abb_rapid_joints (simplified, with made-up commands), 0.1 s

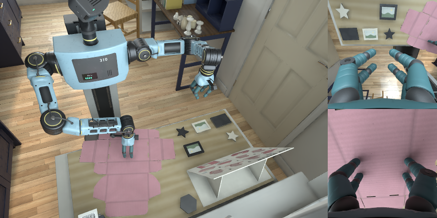R joints 70 3 -101 85 71 -77 -72, 376 69 28, 0 0 -100, -93 37 0, 90, tips 18 -53 131, 19 53 131, -19 55 131, -19 -53 131. L joints 3 87 23 109 96 -116 110, 364 446 334, 0 0 -100, 0 -100 0, 26, tips 19 21 131, 19 -21 131, -19 -21 131, -19 21 131. Torso joints 678. Base. Camera 934 -27 1051, -57 29 -77, 36 93 8
T_ROB_R: MoveAbsJ [70.4,2.9,-101.3,84.7,71.0,-76.6,-72.0], v10, fine, tool0;
T_ROB_R: g_MoveTo 90.0;
T_ROB_R: Set_thumb [18.3,-53.2,131.1];
T_ROB_R: Set_index [18.6,52.9,131.3];
T_ROB_R: Set_middle [-18.6,54.6,130.9];
T_ROB_R: Set_ring [-18.6,-53.0,131.0];
T_ROB_L: MoveAbsJ [2.6,86.6,23.3,109.0,95.6,-115.6,109.7], v10, fine, tool0;
T_ROB_L: g_MoveTo 25.7;
T_ROB_L: Set_thumb [18.6,21.3,131.1];
T_ROB_L: Set_index [18.6,-20.6,131.0];
T_ROB_L: Set_middle [-18.6,-20.6,131.0];
T_ROB_L: Set_ring [-18.6,20.6,131.0];
Set_torso [677.7];
Set_base [0.0,0.0,0.0];

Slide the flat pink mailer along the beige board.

T_ROB_R: MoveAbsJ [68.4,3.6,-100.3,85.6,68.9,-77.5,-55.4], v80, fine, tool0;
T_ROB_R: g_MoveTo 96.3;
T_ROB_R: Set_thumb [18.7,-53.0,131.3];
T_ROB_R: Set_index [18.6,59.5,130.6];
T_ROB_R: Set_middle [-18.6,54.0,131.0];
T_ROB_R: Set_ring [-18.6,-53.1,131.3];
T_ROB_L: MoveAbsJ [2.5,86.9,23.2,108.8,95.7,-115.4,109.6], v20, fine, tool0;
T_ROB_L: g_MoveTo 26.1;
T_ROB_L: Set_thumb [18.6,21.5,131.2];
T_ROB_L: Set_index [18.6,-20.9,131.0];
T_ROB_L: Set_middle [-18.6,-20.8,131.0];
T_ROB_L: Set_ring [-18.6,20.8,131.0];
Set_base [0.0,0.1,0.0];
